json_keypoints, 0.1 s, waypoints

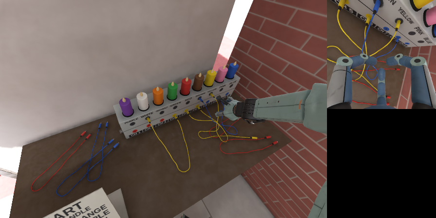R 588 190 154, 56 29 -78, 71 -65 27, 24, tips 0 -20 132, 17 10 133, -17 10 133. Base. Head 30 51. Camera 39 248 714, 54 32 -78, 51 -86 0
{"arm": {"points": [521.8, 156.1, 247.8, 572.8, 204.7, 148.3, 604.1, 176.0, 160.0], "thumb": [0.0, -20.3, 132.3], "index": [17.2, 10.1, 132.5], "middle": [-17.2, 9.7, 132.5]}, "base": [0.0, 0.0, 0.000], "head": [0.530, 0.890]}

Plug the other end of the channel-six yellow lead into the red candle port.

{"arm": {"points": [513.5, 146.3, 234.6, 578.3, 160.6, 132.2, 594.6, 121.8, 146.7], "thumb": [0.0, -20.7, 132.8], "index": [17.7, 10.7, 133.0], "middle": [-17.9, 10.0, 132.3]}, "base": [0.6, -0.2, 0.000]}
